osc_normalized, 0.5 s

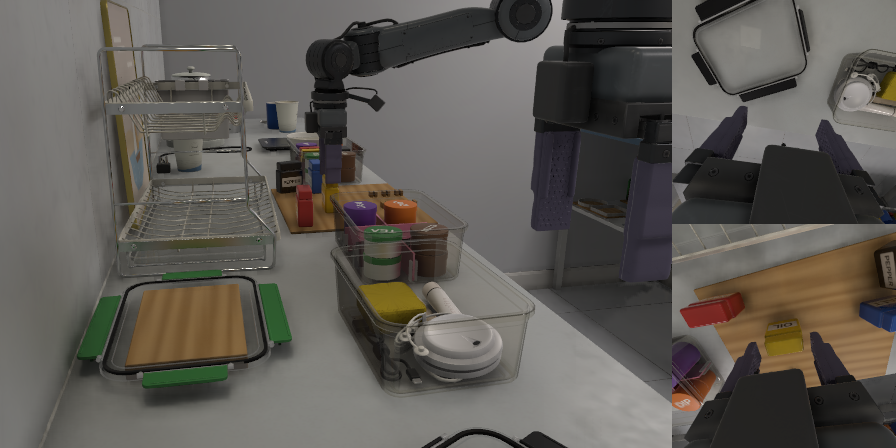R 443 -358 80, 0 0 -100, -6 -100 0, 68. L 419 409 197, 0 0 -100, 0 -100 0, 94. Base. Camera 674 758 324, -20 -93 -29, -98 21 0

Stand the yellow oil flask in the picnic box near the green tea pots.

[0.001, 0.002, -0.051, 0.000, 0.004, 0.002, 0.06, 0.000, 0.000, 0.000, 0.000, 0.000, 0.000, -1.00, 0.000, 0.000, 0.000]
